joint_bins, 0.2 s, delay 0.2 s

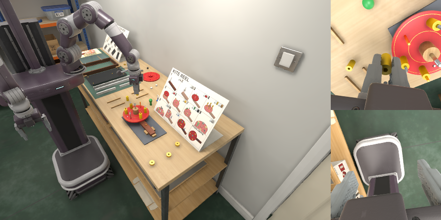R joints -17 16 34 117 0 14 18, 334 -104 100, 0 0 -100, 0 -100 0, 94. L joints 42 21 31 93 -1 35 8, 349 450 140, 0 1 -100, 76 -65 -1, 16. Torso joints 725. Base. Camera 1203 44 755, -62 46 -64, 59 81 0

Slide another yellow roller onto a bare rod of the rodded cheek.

128 128 128 128 128 128 128 255 126 135 127 122 129 129 125 1 128 128 128 128
